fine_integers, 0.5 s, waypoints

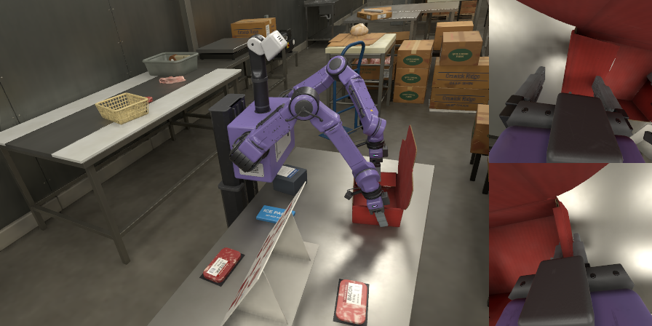R 549 -157 19, 34 3 -94, 12 -99 1, 13. L 500 77 84, 10 1 -99, 13 -99 0, 94. Base. Camera 571 -1236 883, -40 77 -49, 91 40 -12
54882,-15700,1889,-30762,-1817,-5386,1318,49989,7673,8431,-31236,-1979,-1610,9392,0,0,0

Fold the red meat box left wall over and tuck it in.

55064,-15603,598,-30722,-1774,-5606,366,52496,8662,3700,-30813,-1843,-4897,9400,4,0,-3
